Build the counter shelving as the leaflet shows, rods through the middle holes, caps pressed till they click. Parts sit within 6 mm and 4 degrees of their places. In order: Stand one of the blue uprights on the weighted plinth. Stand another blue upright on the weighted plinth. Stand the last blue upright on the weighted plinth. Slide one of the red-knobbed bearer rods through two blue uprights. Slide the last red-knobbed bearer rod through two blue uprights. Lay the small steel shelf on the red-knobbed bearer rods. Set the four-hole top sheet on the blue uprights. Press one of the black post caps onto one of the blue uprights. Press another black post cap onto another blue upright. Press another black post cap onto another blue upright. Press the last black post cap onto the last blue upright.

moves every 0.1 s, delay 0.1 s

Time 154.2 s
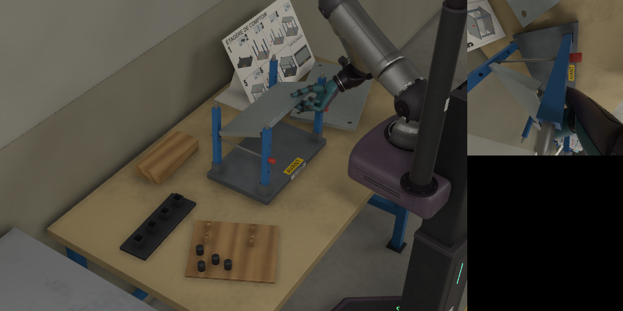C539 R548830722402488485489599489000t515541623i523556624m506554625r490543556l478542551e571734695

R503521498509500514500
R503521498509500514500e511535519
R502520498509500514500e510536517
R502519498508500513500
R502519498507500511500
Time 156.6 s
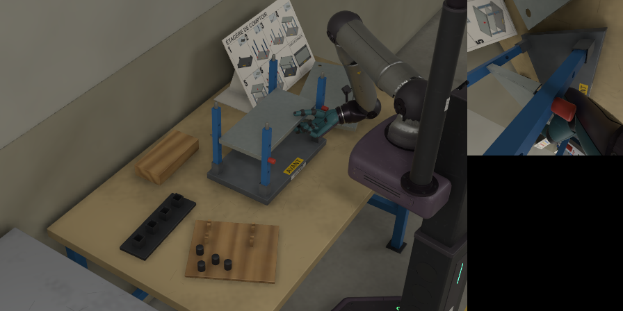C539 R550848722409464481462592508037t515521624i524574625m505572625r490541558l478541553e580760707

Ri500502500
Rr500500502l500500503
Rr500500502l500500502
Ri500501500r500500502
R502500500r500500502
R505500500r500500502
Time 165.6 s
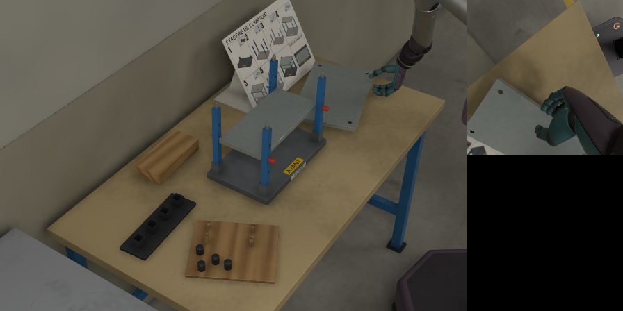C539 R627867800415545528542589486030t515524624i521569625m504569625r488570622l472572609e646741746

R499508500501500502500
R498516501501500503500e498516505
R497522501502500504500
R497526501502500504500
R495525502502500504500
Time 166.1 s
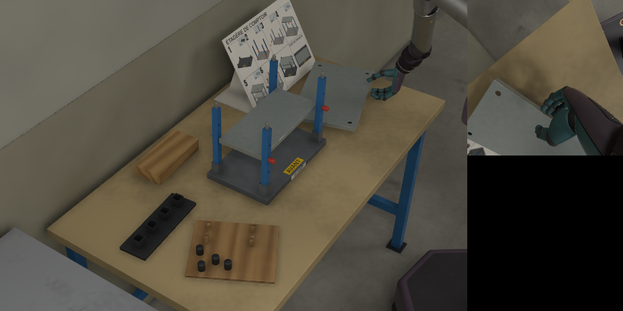C539 R625872801413541528539591487030t515524624i521569625m504569625r488570622l472572609e646745747

R493519503
R490513504501500503500
R487507504
R486504504
R486501504
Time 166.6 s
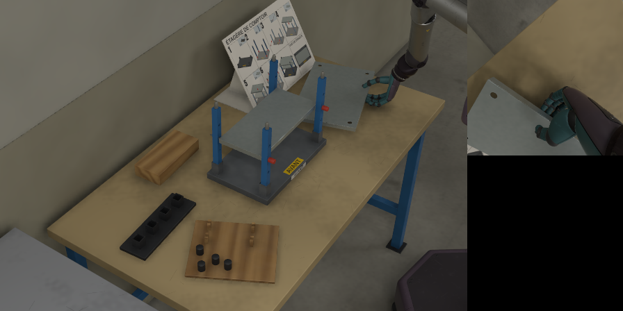C539 R621878802412538529536593488030t515524624i521569625m504569625r488570622l472572609e646753750

R486501504
R488500503
R491500503
hold
hold
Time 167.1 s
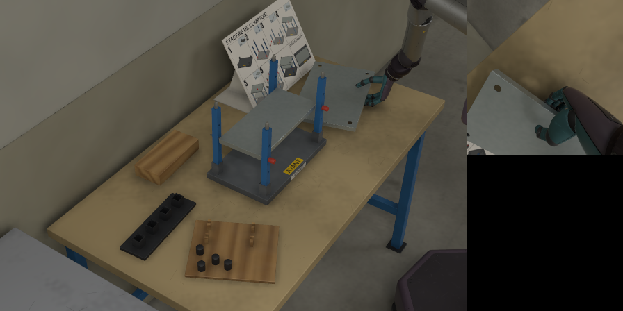C539 R616879804412537529536593488030t515524624i521569625m504569625r488570622l472572609e645755750

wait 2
Rt500504500i500495500m500496500r500495500l500495500
hold
Rt500504500i500495500m500495500r500494500l500495500
R500499499t500503500i500495500m500496500r500495500l501501500
Rt500503500i500495500m500496500r500495500
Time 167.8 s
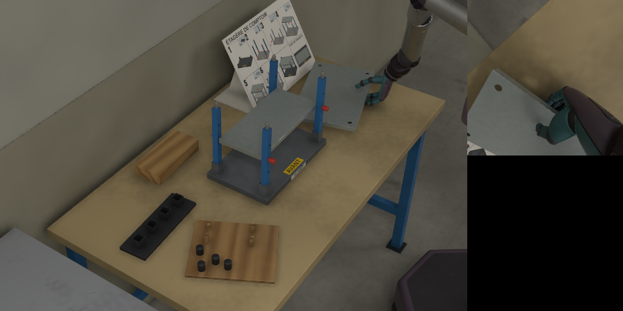C539 R616879804412537529536593488022t515528624i521564625m504565625r488565622l472568609e645755750

Rt500503500i500495500m500495500r500494500
Rt500504500i500499500m500495500r500494500
Ri500500499m500495500r500494500
Rt499504500m500494499r500494500
Rt500499500m500493499r500499499
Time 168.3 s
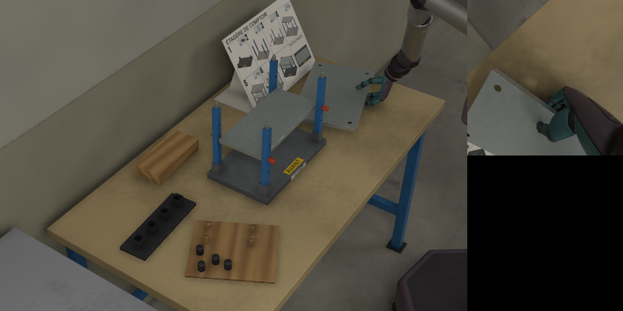C539 R616879804412538529536593488014t515532624i521562625m504561626r488556622l473570609e645755750

Rm500493499r500500499
Ri500501500m500493499
Rm500492499
Rt500505499i500499500m500496498
Rt501517495i499492498m500494497r500498499
Rt502527490i499487496m501492495r500496499l500499500
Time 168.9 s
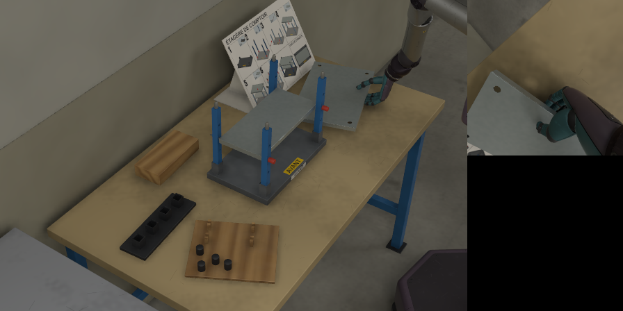C539 R617879804412538529536593488011t515533624i521561625m504556626r488556622l473570609e645755750

Rt503528488i499487495m501491496r500496498
Rr501496498
Ri500488496m500497499r501495498l500498500
Rr501496499
Rr500497499
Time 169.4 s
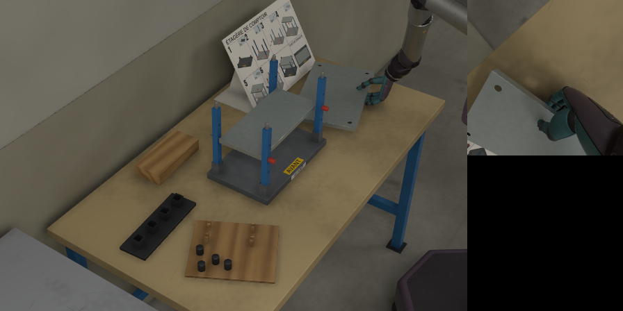C539 R616879804412537529535593489004t515536623i520558624m505551624r488555621l472569609e645755750

hold
hold
R499498500500500501500
R499497500501500503500e499501499
R499495499502500507500
R499493499503500511500m500497500r501496498l501498500
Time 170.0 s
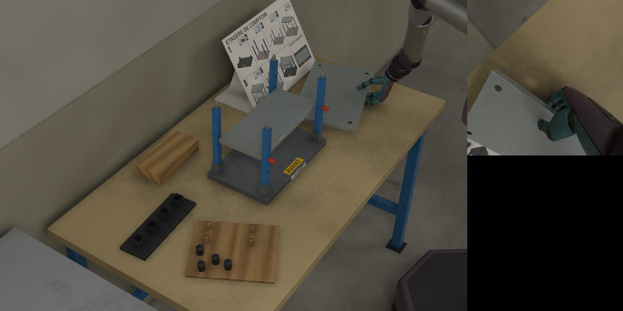C539 R616879804411535529533594489004t515537623i521558624m504552624r487555621l472569609e646755750

R500492499504500515500
R500491500505501517500
R500490500506501517500i499489496m500494498r500498500l500498500
R500490500506501517500t503521491i499491497m500492497
R501490500506500517500
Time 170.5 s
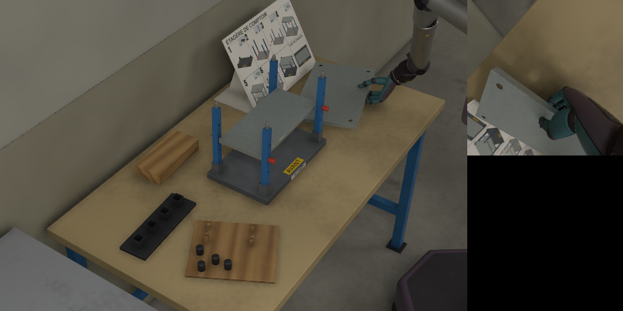C539 R616875804406512531512599496000t515542622i521554623m504554626r488554621l473566609e651759755

R502489500506500518500m501490495r500496498l500498500e514516512
R502488500506500519500e513519511
R502488500506500519500t503521490i500491497m501489495e514520511
R501486500506500519500
R501486500506500518500t503523490i500492497r501498499l500498500
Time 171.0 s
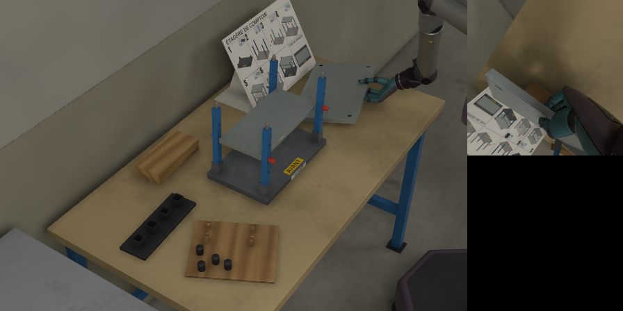C539 R616871804406489531490599503000t515541623i520553623m504554626r487553620l473564609e655765759

R500484500506500518500
R500484500506500518500m502486494
R500487499504500516500
R500489500503500512500t503523489r500498499l500498500
R500493499502500508500
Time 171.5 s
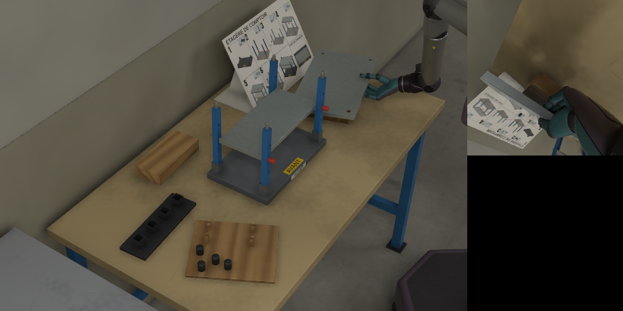C539 R616864804411465529467594512000t516541623i521553624m505556627r488554620l473562609e661771763

Rm500485492
Rl500498500
R501498500500500503500
hold
R500498499499500504500i499493497m499484492l500498500
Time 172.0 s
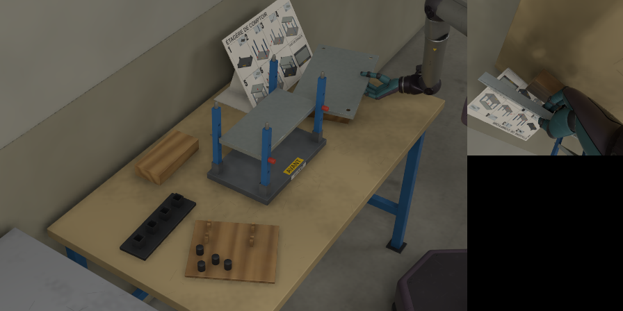C539 R616863804412461528463592513000t516541623i521553624m506556626r488555620l472559609e662772763

R500498499
hold
Rr500500501l501498500
R500495500
R500490499
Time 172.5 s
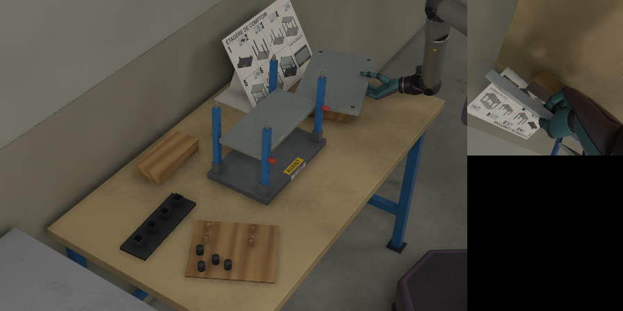C539 R616863804413460529462592513000t515541623i521554624m500556626r488553620l472557609e662773763

R500480499r500498500l500499499e496483498
R500468499
R500455500
R500445500m505483492r501497499
R500439500e498445491
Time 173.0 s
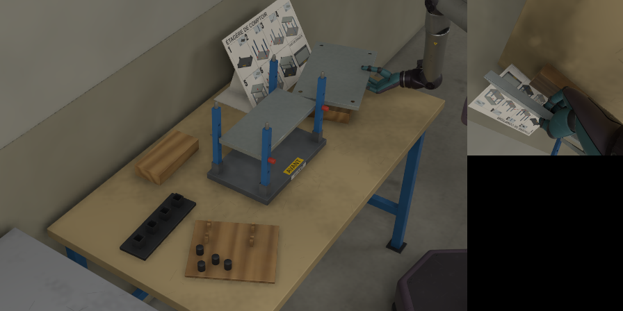C539 R616853804413460529462592513000t515541623i521554624m500556626r487553621l473555608e661760762

R500436499
R499435499
R500434499m505483491
R500434499e505444480
R500434499e505445476
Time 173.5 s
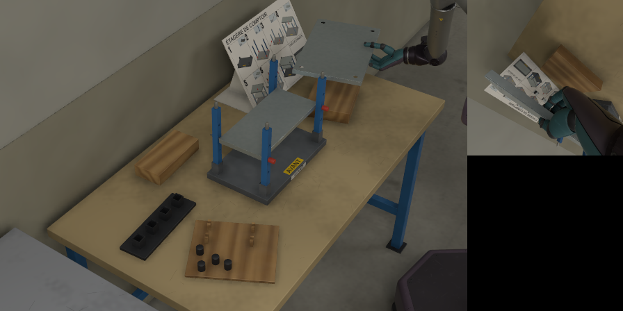C539 R616830804413460529462592513000t515541623i521554624m500555626r488553621l473555608e661741758

R500434499t502522490m505482490
R500434500
R501437500
R501442499
R500452499e509467476
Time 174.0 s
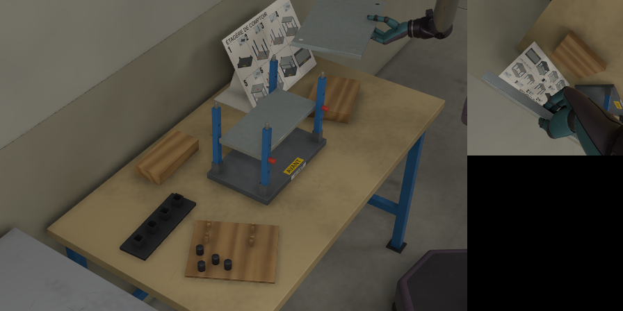C539 R616804804413460529462592512000t515541623i521554623m503556627r488554621l473555608e665719747

R500464499e506477482
R500477500
R501487500
hold
hold
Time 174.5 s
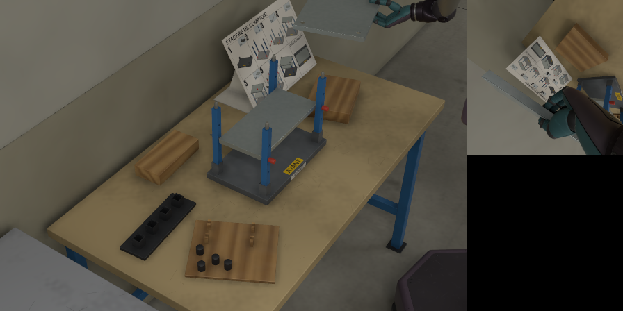C539 R616791804413460529462592512000t515541623i521554623m504556626r488554621l473555608e668709740

hold
hold
B500502500
R500498499 B499508500
B498516500
B497524500
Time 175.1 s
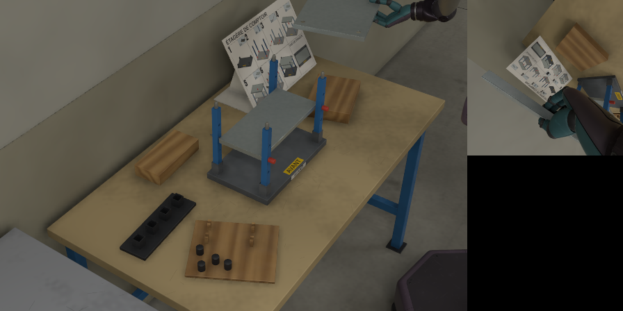C539 R615791803413460529462592512000t515541623i521554623m504556626r488554621l473555608e666709737

B495531500
B494539500
B493546500
Ri499494498m502481489 B493551500
B492556500
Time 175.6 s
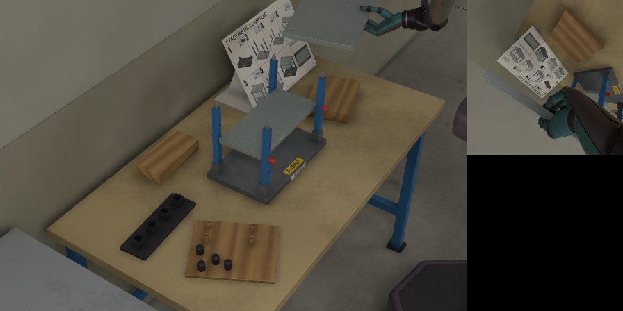C539 R604791788413460529462592513000t515541623i521554623m504556626r488554621l473555608e657709723

B491561499
Rm503480488r500498499 B491565499
B491567500
B490568500
B490569500
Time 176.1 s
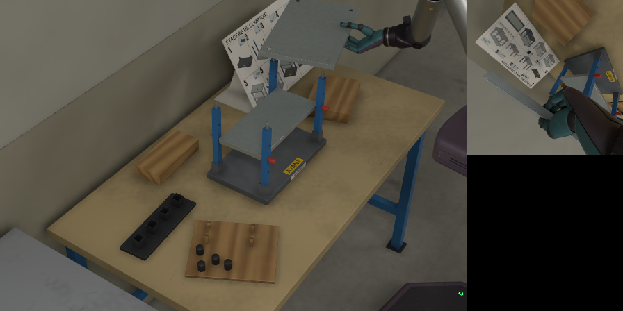C539 R582791757413460529462592513000t515541623i520554624m504556626r488554621l473555608e632709689

B490569500
B490568500
B491566499
B491563499
B492559500
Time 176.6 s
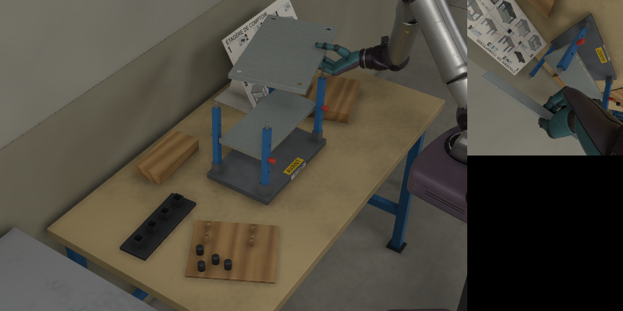C539 R563791729413460529462592513000t515541623i520554624m504555626r488554621l473555608e615709665

B492554500
B493548500
B494541500
B495534500
R502498501 B496527500
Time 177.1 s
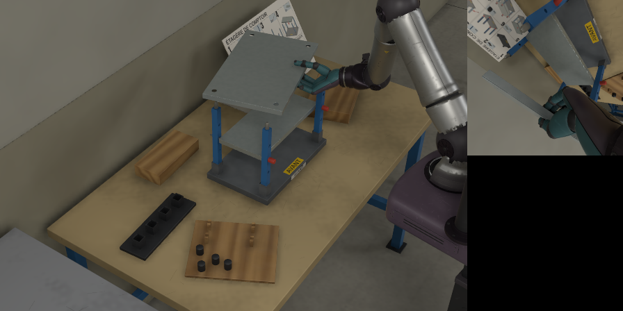C539 R546791706413460529462592513000t515541623i520554624m504555626r488554621l473555608e599709641

B497520500
B498512500
hold
hold
R504502503499501502500t501521491i500494498 B500500500
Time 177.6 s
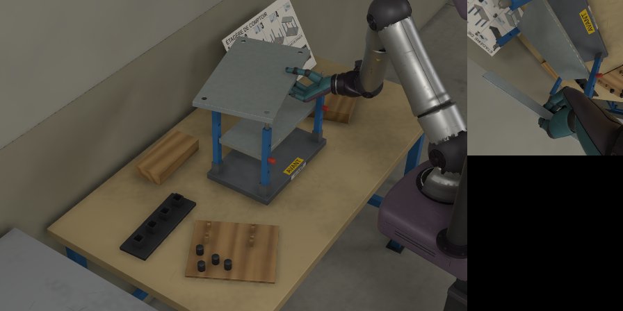C539 R541791698413460529462592513000t515541623i520554624m504555626r488554621l473555608e593709634

R506506505499503502500
R510513510499506502500
R515520517498509502500
R521527524497512502500
R524532528497513502500
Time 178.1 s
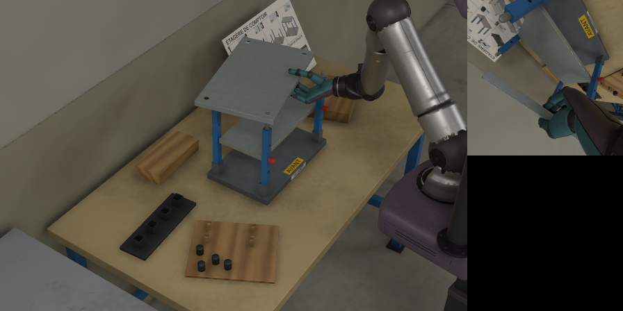C539 R544795701415460534463592514000t515540623i521554624m504555626r488554621l473555608e593711636

R524532528497513502500
R522530525497512502500m501479487r500498500e496524518
R517523519498510502500e497519514
R513515513498507502500
R507508506499504502500
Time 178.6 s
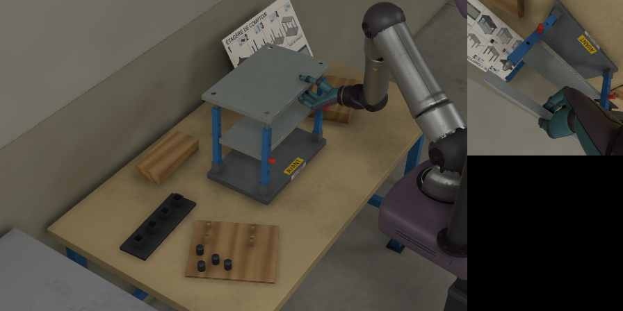C539 R553807713422462550465592516000t515540623i521554624m505555626r487554622l473555608e592721644

Ri500495498m500479487r500496498
hold
hold
hold
R500499500501500502500
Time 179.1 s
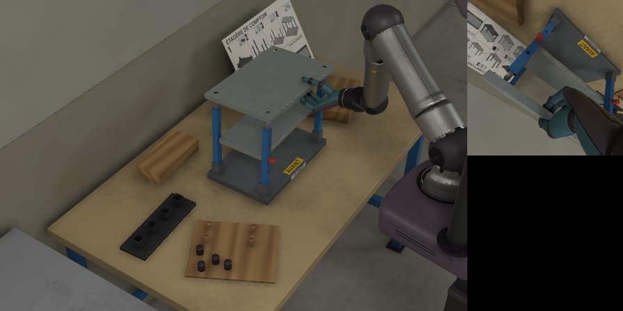C539 R554810715424463553466593516000t516540623i521554624m505555626r487553621l473555608e592722645

R500501500502499502500
R499504499503499502500
R499506499504498502500
R499506499
R500505499503499502500
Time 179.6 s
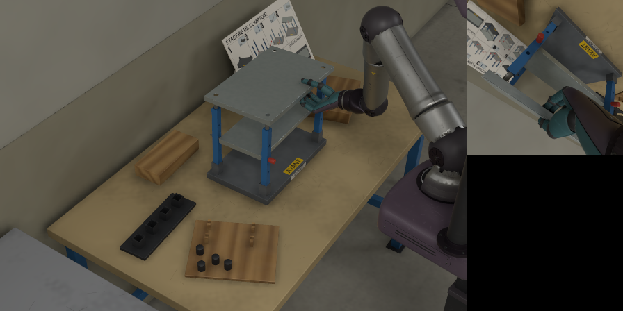C539 R554812715423462551466592518000t516540623i521554624m505555626r487553621l473555608e592724646

R500502499502499502500
hold
hold
hold
R500499499
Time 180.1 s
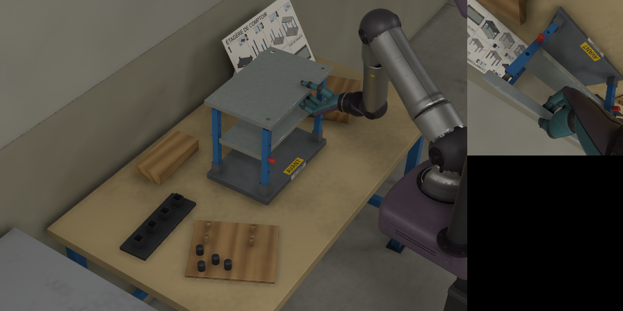C539 R554813714422461549466592520000t516540623i521554624m505555626r487553621l473555608e592727648

R500500499500501502500
R500502499
R500504499
R500505499
R500505499
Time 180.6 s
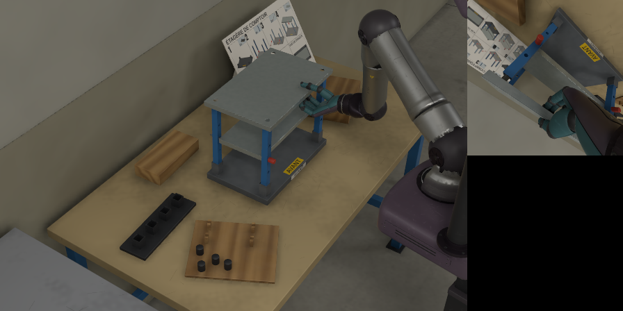C539 R554815714422461550466592520000t516540623i521554624m505555626r487553621l473555608e591728648

R501505499
R501505499
R501505499
R500505499
R500505499
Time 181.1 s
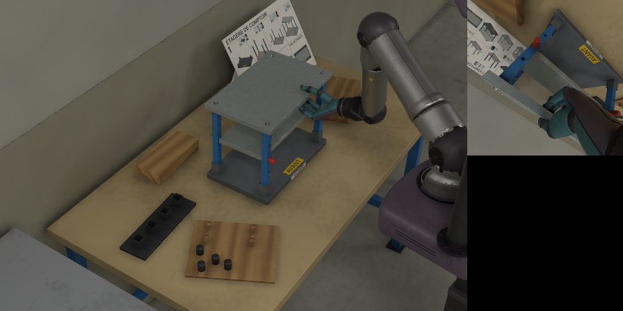C539 R554818714423461550466592520000t515540623i521554624m505555626r487553621l473555608e591730650

R500505499501500501500
R500504500
R500504500
R500504499500500502500
R501504499t500521491i500496499m501479486r501497499
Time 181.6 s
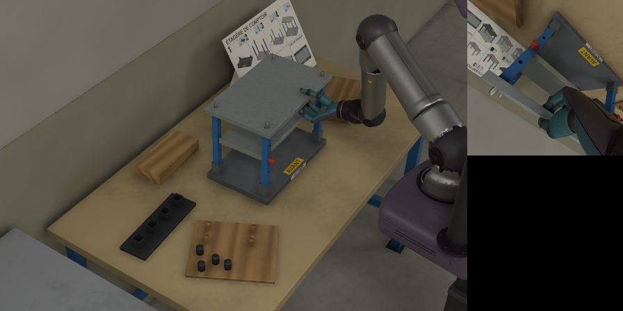C539 R554821714422461549467592521000t515540623i521554624m505555626r487553621l473555608e591732650

hold
hold
hold
R500500499500500500500t500516494i500497499m501488494r500498499
Rt500506498i500499499m500494497r500499500
Rt500499500i500501500m500501500r500501500l500501500
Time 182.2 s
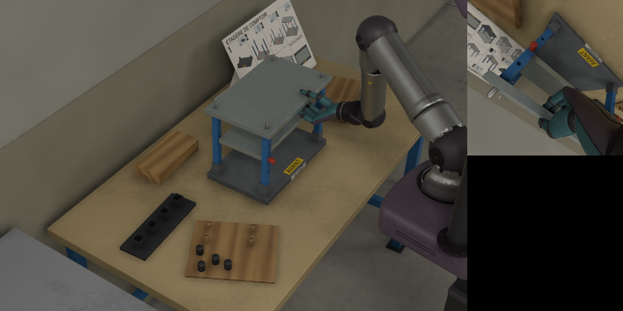C539 R554821714422462550468592521000t515540623i521554624m504555626r487553621l473555608e591733651

Rt500497500i500503500m500504500r500503500l500504500
Rt500496500i500505501m500506500r500504500l500506500
R501500499t500482500i500519501m500515499r500520500l499513501
Rt500481500i500518501m500512499r500518500l499517501
Rt500486501m500513500l499514501
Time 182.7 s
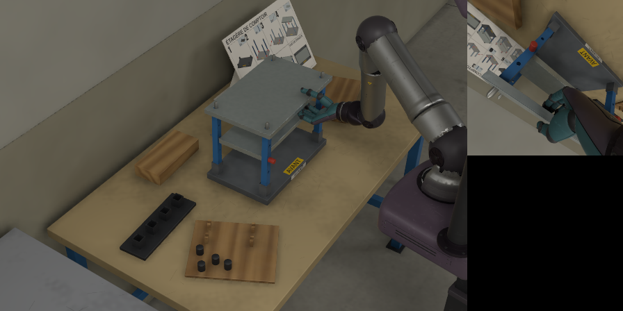C539 R554821714422461550467592521031t515524624i521571625m504568625r487570621l472569609e591733651

Rr500506500l501508500
hold
Rm500501500
Rl500501500
hold
R503500498
R506500496
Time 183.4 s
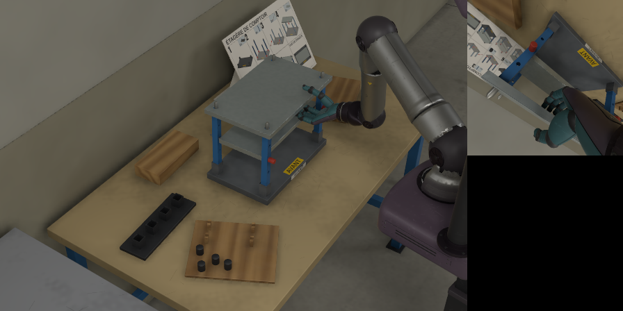C539 R554822714422461550467592521042t515518625i521575625m504575625r487576621l473578609e591733651

R511501492
R517502489e502502502
R524502484e504502503
R530503481e506502504
R533502479e509502505
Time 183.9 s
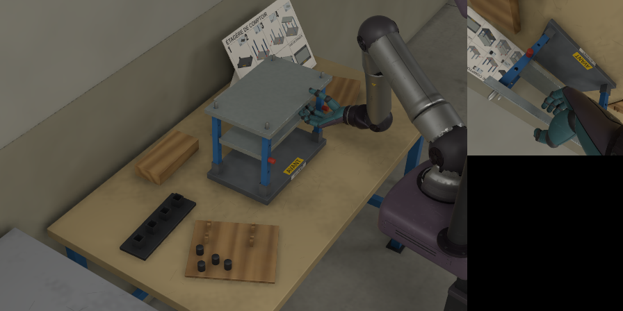C539 R560822711422461550467592520042t515518625i521575625m504575625r487576621l473578609e592733651

R533501479e510502506
R528500482
R521499486
R513499491
hold
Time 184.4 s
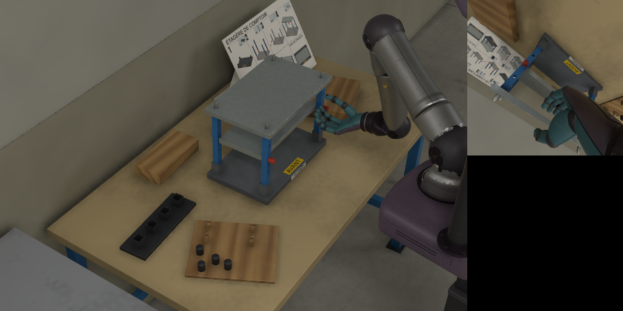C539 R571823703422461550467592520042t515518625i521575625m504575625r487576621l473578609e596733654

hold
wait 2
Rt500499500i500502501m500499500
Rt500493501i499509502m500491497r501494498l500499500
Rt499482501i496519501m501477480r501478488l503484496
Rt500475499i495522499m502471461r502467468l506466481
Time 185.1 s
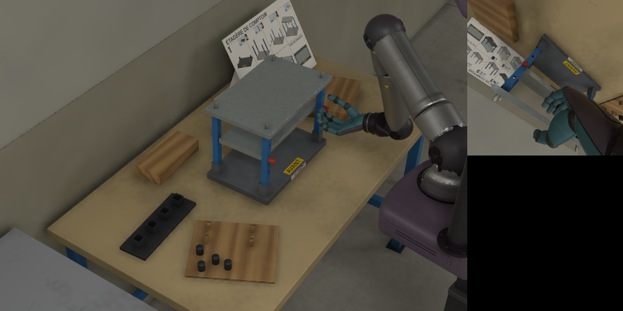C539 R572823703422461550467592521049t515510626i520586627m504563618r488566617l473572609e596734654

Rt500478497i495520496m502481457r502473454l506465460
Ri497511497m501494473r501489462l503480461
Rm500499489r501499480l500497475
Rm500500497l500500491
Rr500500498l501500498
